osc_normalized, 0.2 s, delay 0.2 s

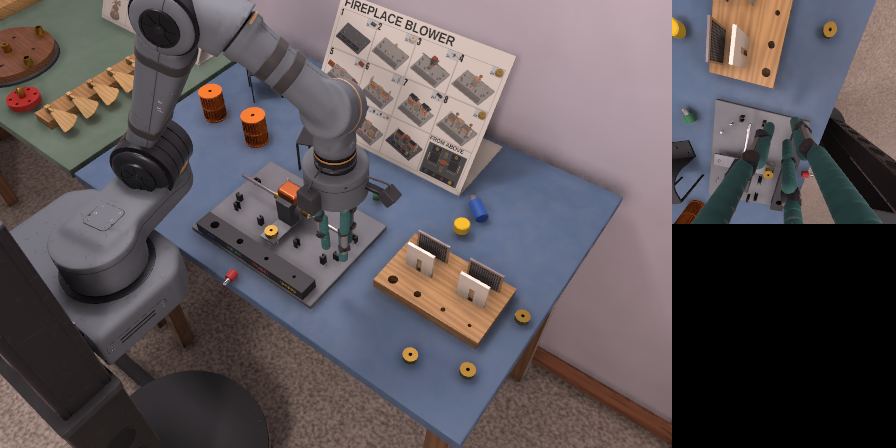R 346 -249 129, 0 1 -100, -54 -84 -1, 30. Base. Camera -144 -672 940, 49 43 -76, 63 -78 -3

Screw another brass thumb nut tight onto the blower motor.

[0.000, 0.000, 0.000, 0.000, 0.000, 0.000, 0.53, 0.000, -0.172, 0.000]
